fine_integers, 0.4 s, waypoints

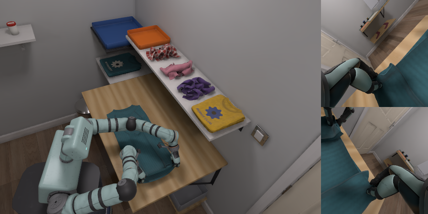R 469 -10 82, 0 0 -100, 64 -77 0, 0, tips 13 28 105, 18 41 105, 3 38 106. L 673 77 82, 0 0 -100, -41 91 0, 0, tips 12 -27 104, 18 -39 104, 3 -39 106. Base. Camera 458 -622 1330, 9 69 -72, 100 -6 7
46852,-1046,8194,-29512,-10715,26,0,1346,2835,10464,1810,4100,10510,328,3822,10553,67332,7659,8195,6557,-30706,-54,0,1227,-2727,10425,1806,-3852,10429,288,-3878,10598,0,0,0

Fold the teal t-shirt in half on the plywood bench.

46043,2011,13194,-29025,-10832,212,23,1648,5858,8990,1508,2164,9455,467,2858,9907,66523,10716,13195,6550,-30649,-668,0,1598,-5699,9112,1434,-2034,9381,513,-2760,9958,14,12,-10
